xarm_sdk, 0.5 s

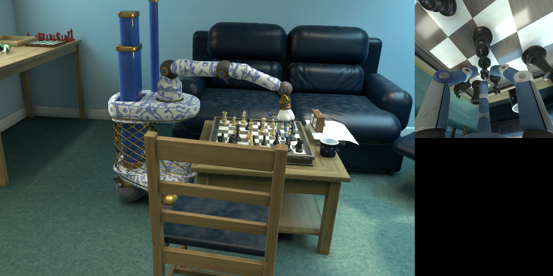R 715 -222 105, 13 -8 -99, 86 50 8, 27, tips 0 -21 146, 19 11 146, -18 11 146. Base. Camera 471 -2176 839, -8 93 -36, 99 10 3
arm.set_servo_cartesian([715.2, -221.7, 104.7, 175.6, 7.6, 119.4])
arm.set_gripper_position(159)
arm.move_thumb(0.0, -21.1, 146.3)
arm.move_index(18.7, 10.8, 146.0)
arm.move_middle(-18.3, 10.5, 146.5)
base.move(0.0, 0.0, 0.0)

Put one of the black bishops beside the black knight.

arm.set_servo_cartesian([677.2, -201.9, 156.6, 175.7, 3.1, 105.4])
arm.set_gripper_position(175)
arm.move_thumb(0.0, -22.0, 146.3)
arm.move_index(19.4, 11.1, 146.1)
arm.move_middle(-19.3, 11.5, 146.5)
base.move(0.2, 0.1, 0.0)
